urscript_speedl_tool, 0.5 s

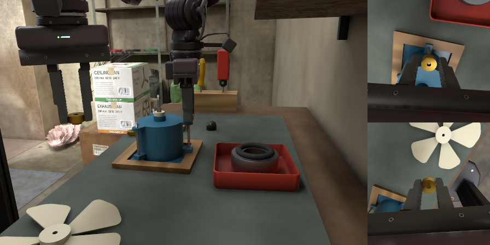R -160 105 413, 1 100 0, -95 0 -31, 22. L 7 166 623, 1 100 0, -10 0 -100, 33. Base. Camera 1131, -1 29 96, 100 3 0

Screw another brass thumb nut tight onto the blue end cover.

speedl(in_tool([0.000, 0.000, 0.000, 0.00, 0.00, 0.00]), a=5) # right
rq_move(255) # right
speedl(in_tool([0.000, 0.001, 0.000, 0.00, 0.00, 0.94]), a=5) # left
rq_move(255) # left
set_base([0.000, 0.000, 0.000])
